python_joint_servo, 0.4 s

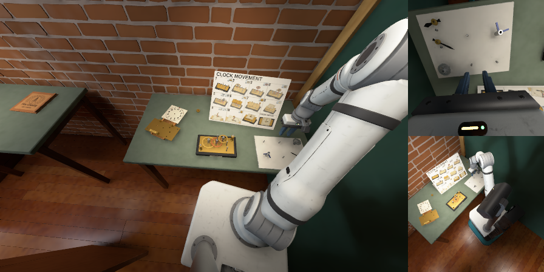R joints 17 26 115 1 39 -27, 508 -136 112, -1 1 -100, -17 99 1, 30. Torso joints 469. Base. Camera -8 169 708, 53 15 -83, 27 -96 0
arm.servo_j([0.299, 0.460, 2.009, 0.011, 0.689, -0.475])
arm.gripper.move(0.030)
torso.move(0.469)
base.move(0.000, 0.000, 0.000)

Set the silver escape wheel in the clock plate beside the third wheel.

arm.servo_j([0.445, 0.580, 1.855, -0.001, 0.719, -0.625])
